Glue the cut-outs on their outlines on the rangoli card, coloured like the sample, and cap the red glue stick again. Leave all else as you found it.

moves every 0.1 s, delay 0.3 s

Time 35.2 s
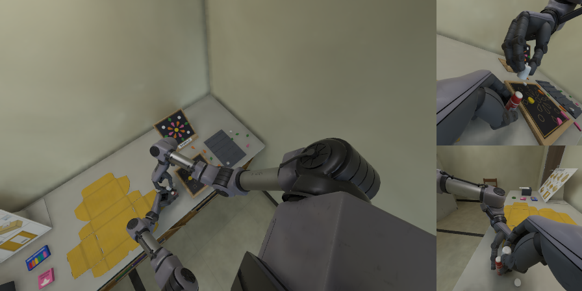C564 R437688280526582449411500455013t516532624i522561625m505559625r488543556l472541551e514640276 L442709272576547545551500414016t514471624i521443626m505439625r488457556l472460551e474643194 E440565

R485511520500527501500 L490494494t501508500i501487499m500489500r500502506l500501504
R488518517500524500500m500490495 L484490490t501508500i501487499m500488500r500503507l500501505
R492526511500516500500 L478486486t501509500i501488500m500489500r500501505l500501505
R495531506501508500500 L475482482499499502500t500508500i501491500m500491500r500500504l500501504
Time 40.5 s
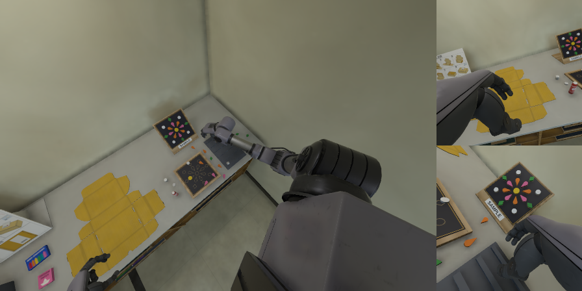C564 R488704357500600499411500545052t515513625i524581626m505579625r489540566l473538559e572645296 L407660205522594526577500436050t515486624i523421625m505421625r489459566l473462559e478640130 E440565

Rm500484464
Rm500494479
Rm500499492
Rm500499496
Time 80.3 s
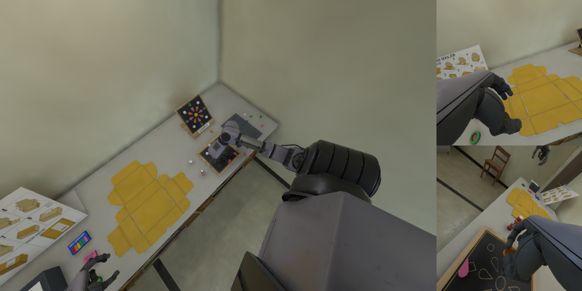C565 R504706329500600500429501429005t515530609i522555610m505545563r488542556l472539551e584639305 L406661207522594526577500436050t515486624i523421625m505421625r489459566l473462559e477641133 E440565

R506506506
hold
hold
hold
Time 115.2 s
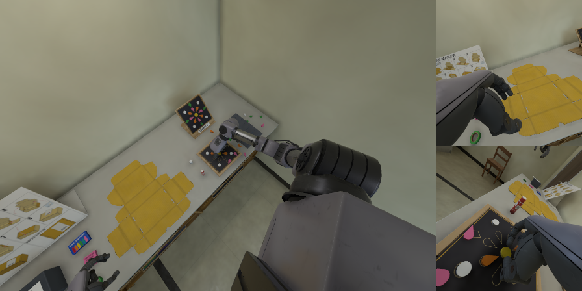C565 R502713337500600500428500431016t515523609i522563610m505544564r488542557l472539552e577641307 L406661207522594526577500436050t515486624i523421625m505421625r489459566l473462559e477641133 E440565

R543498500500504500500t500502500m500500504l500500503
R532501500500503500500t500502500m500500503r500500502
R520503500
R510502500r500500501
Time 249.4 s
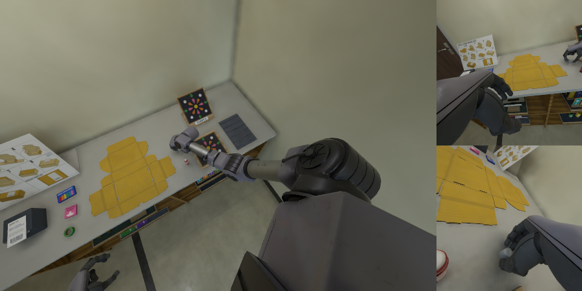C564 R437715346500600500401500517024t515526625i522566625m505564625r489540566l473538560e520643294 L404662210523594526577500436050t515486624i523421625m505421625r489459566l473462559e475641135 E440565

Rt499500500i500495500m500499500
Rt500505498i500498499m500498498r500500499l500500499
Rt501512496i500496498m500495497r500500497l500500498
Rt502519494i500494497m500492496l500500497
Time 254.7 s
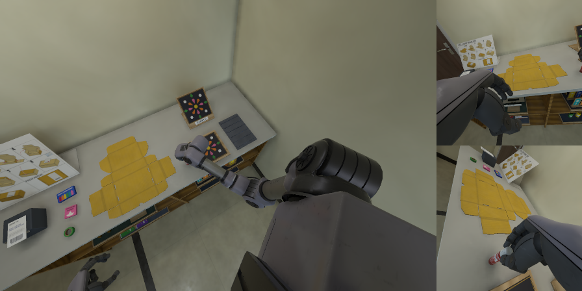C564 R452698323500600500402500518013t516532624i522561625m505559625r488543555l472540551e539652270 L404662210523594526577500436050t515486624i523421625m505421625r489459566l473462559e475641135 E440565

Ri500501500m500501500
Rt500499500
Ri500501499m500501499
Rt500499500i500501500m500501500
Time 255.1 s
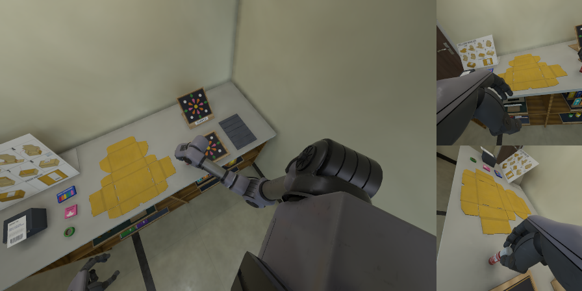C564 R452698324500600500402500518016t516530625i522562626m505560626r488543555l472540551e539652270 L404662210523594526577500436050t515486624i523421625m505421625r489459566l473462559e475641135 E440565

R500498500t500496500i501505500m500505500r500500501
R500496500t499495499i501506500m500508500r500498505l500499504
R500494499t499497500i500504500m500506500r500497506l501497505
R500492499r500498507l501498506
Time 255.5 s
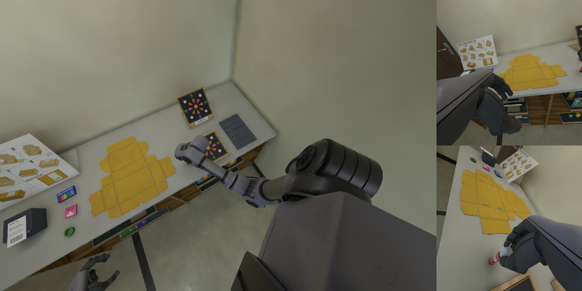C564 R452697324500600500402500518019t516529625i522564625m505562625r488543556l472540551e539652270 L404662210523594526577500436050t515486624i523421625m505421625r489459566l473462559e475641135 E440565

R500490499r500499506l500499505
R500490499r500500504
R500494499l500500502
hold
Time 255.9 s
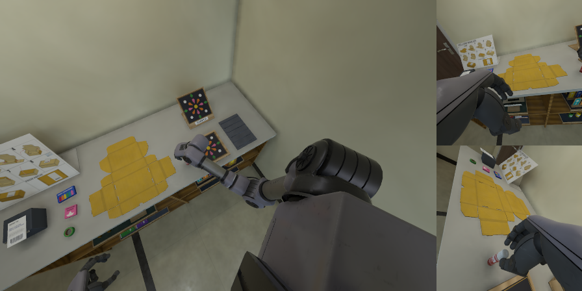C564 R452694323500600500402500518028t515525625i522568625m505568625r489540563l473538557e538652270 L404662210523594526577500436050t515486624i523421625m505421625r489459566l473462559e475641135 E440565

Rr500500501
R500500500
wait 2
Rt500504500i500498500m500497500
R500501499t500506500i500496500m500495500
Rm500495500
Rt500505500i500496500m500495500
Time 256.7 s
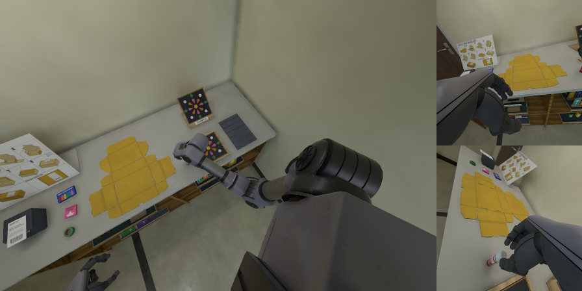C564 R452693323500600500402500518026t515526625i522567625m505568625r489540566l473538559e538652270 L404662210523594526577500436050t515486624i523421625m505421625r489459566l473462559e475641135 E440565

Rt500505500i500496500m500495500
Rt500505500i500496500m500495500
Rt500505500i500496500m500495500
Rt500505500i500496500m500495500
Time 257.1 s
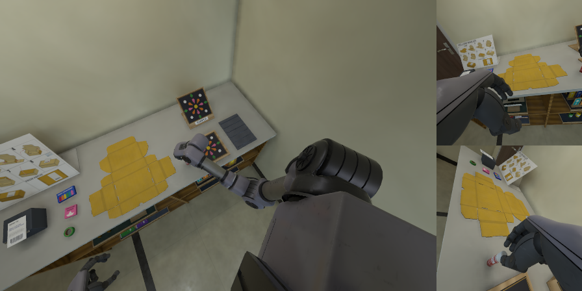C564 R452693323500600500402500518014t515533625i522562625m505561625r489540566l473538559e538652269 L404662210523594526577500436050t515486624i523421625m505421625r489459566l473462559e475641135 E440565

R500501500t500505500i500496500m500495500
Rt500505500i500496500m500495500
R500502500t500504500i500496500m500496500
R500503500i500495500
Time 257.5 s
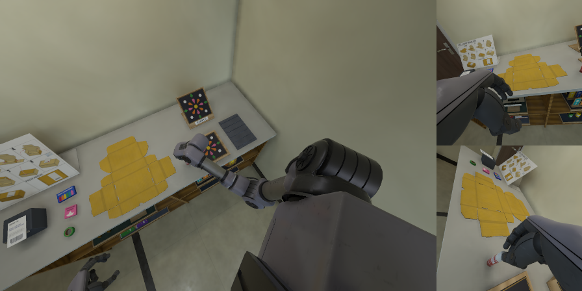C564 R452693323500600500402500518002t515539625i521558625m505555626r489540566l473538559e538652269 L404662210523594526577500436050t515486624i523421625m505421625r489459566l473462559e475641135 E440565

R500504500i500495500
R500504500t501516494i499493497m500492496r500500499l500500499
R501507500t504533483i499485492m500484490r500500497l500500498
R501510500t503525489i499489495m500489494l500500497
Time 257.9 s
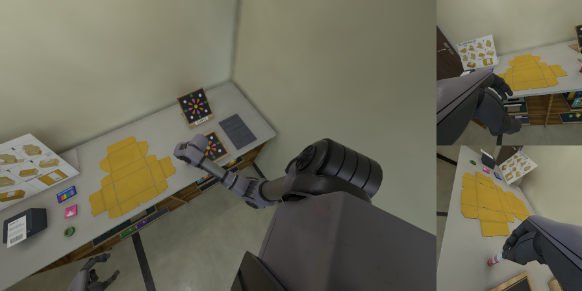C564 R452694323500600500402500518000t515541625i521553626m505551626r489540566l473538559e538652269 L404662210523594526577500436050t515486624i523421625m505421625r489459566l473462559e475641135 E440565

R503513499t505531482i499484492m500486491r500500497
R504516497t509547464i498473485m500477483r500500497l500500498
Rt511550457i498469482m500474480l500500498
Rr500500497l500500498
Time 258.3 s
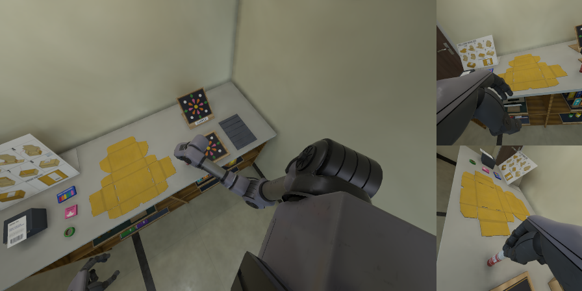C564 R452695323499600501402498518000t515547623i521553625m505548624r489540563l473538556e539652270 L404662210523594526577500436050t515486624i523421625m505421625r489459566l473462559e475641135 E440565

R505511497t511544464i498474484m500477483r500500497l500500498
R505507498t511543466i498475486m500478484l500501498
R503503499t511544464i498475485m500477483r500501498l500501498
R502500500t511545463
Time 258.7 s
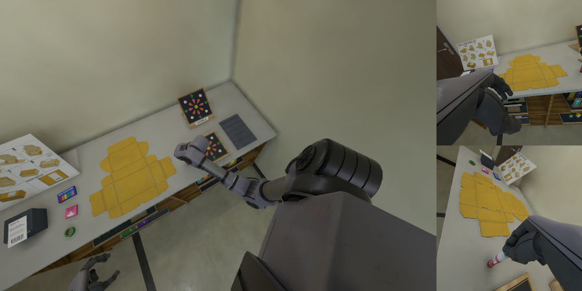C564 R452696323498600501402498518000t513549622i521551624m505548624r489540559l473538554e539653269 L404662210523594526577500436050t515486624i523421625m505421625r489459566l473462559e475642135 E440565

R501499500t510543466i498475485m500478484r500501499l500501499
R500498500r500501499
Ri498474485r500501499l500501499
Rt511544465r500501499
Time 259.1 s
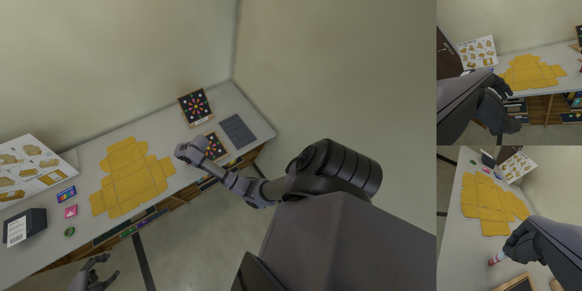C564 R453695323500600500402499518000t513549622i521552625m505548624r488541558l473539552e539652270 L405662210523594526577499436050t515486624i523421625m505421625r489459566l473462559e475641135 E440565

hold
Rt509539472i498478488m500481487r500501498l500501498
Rt507533478i499481491m500484490r500501498
Rt505527483i499485493m500488493r500501498l500501498
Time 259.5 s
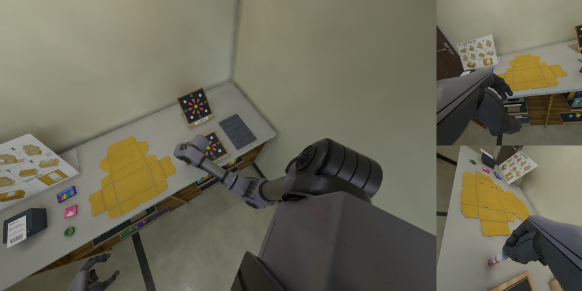C564 R452695323500600500402500518000t514549622i521552625m505548624r488542556l472540551e538652269 L404662210523594526577500436050t515486624i523421625m505421625r489459566l473462559e475641135 E440565

Rt504523485i499487494m500490494r500501498
R500499500t502511491i500495497m500498498r500499501l500499501
Rt499488499i501510501m500514503r500497507l501497506
R500499500t498472501i502520502m500525504r500497511l501497509
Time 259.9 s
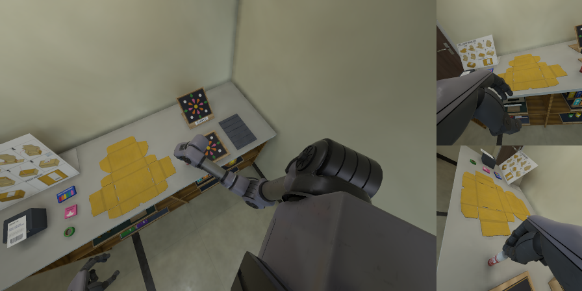C564 R452695323500600500402500518000t514549622i521554625m505548624r488543554l472541549e538652269 L404662210523594526577500436050t515486624i523421625m505421625r489459566l473462559e475641135 E440565

Rt498471502i502519502m500525504
Rt499480502m500514501r500500506l500500505
Rt501493501i500503499
Rt501499501m500500499
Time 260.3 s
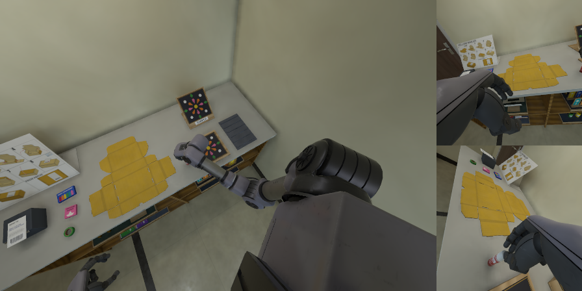C564 R452694323500600500402500518028t513527622i523571627m505569627r489540563l473537557e538652269 L404662210523594526577500436050t515486624i523421625m505421625r489459566l473462559e475641135 E440565

Rt501501501i500499499
Ri500499500m500499499
R500501501i500499500
R500506501
R499511502t501501500
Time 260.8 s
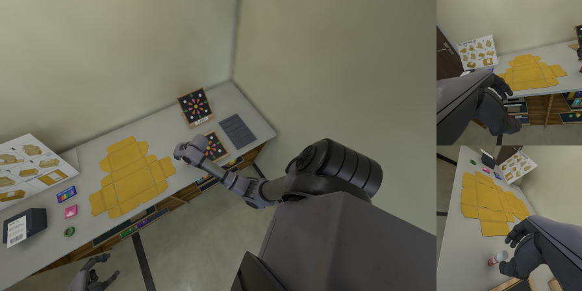C564 R452694323500600500402500518038t514520624i523573626m505573626r489540566l473538559e538652269 L404662210523594526577500436050t515486624i523421625m505421625r489459566l473462559e475641135 E440565

R499512501
R499510501i500499499m500499499
R500506500
Rt500501501
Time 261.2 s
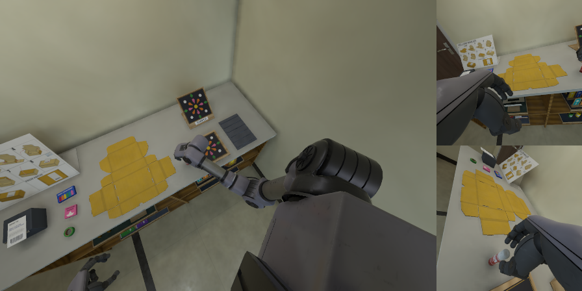C564 R452698323500600500402500517036t515521624i523573626m505572626r489540566l473538559e538652270 L404662210523594526577500436050t515486624i523421625m505421625r489459566l473462559e475641135 E440565

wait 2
Rt500501500i500499500m500499500
Rt500504500i500496500m500496500
Rt500506500
Ri500496500m500496500
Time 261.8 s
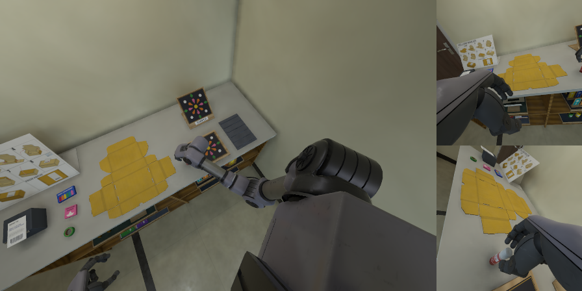C564 R452699323500600500402500518034t515522625i523571625m505571625r489540566l473538559e539652270 L404662210523594526577500436050t515486624i523421625m505421625r489459566l473462559e475641135 E440565

Rt500505500i500496500m500496500
Rt500505500i500496500m500496500
Rt500505500i500496500m500496500
Rt500505500i500496500m500496500
